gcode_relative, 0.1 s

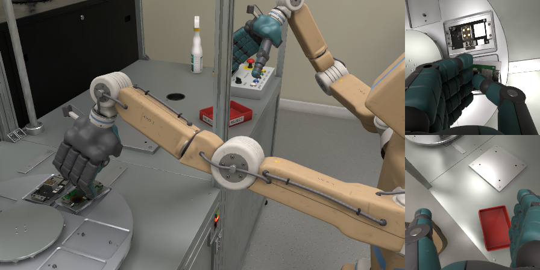R 602 -346 253, 45 51 -73, 72 -69 -4, 156, tips 0 -96 181, 43 93 184, 14 93 184, -14 93 184, -43 93 184. L 857 232 91, 35 12 -93, -13 -98 -18, 0, tips 0 13 180, 43 -9 183, 14 -9 183, -14 -9 183, -43 -9 183. Camera 295 902 665, 30 -83 -47, -94 -34 1

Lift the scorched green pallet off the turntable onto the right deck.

T2 G91 G1 X-0.4 Y-0.1 Z-1.1
